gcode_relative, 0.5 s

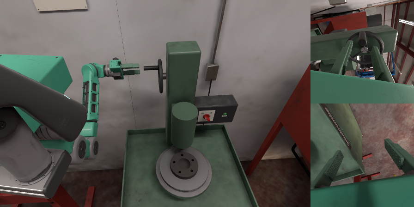R 403 14 181, 0 0 -100, 0 -100 0, 104. L 183 701 509, 98 17 0, 7 -39 92, 44. Base. Camera 383 -106 1034, -11 72 -68, 99 12 -3

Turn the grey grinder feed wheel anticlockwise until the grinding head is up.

T2 G91 G1 X59.8 Y12.2 Z1.4
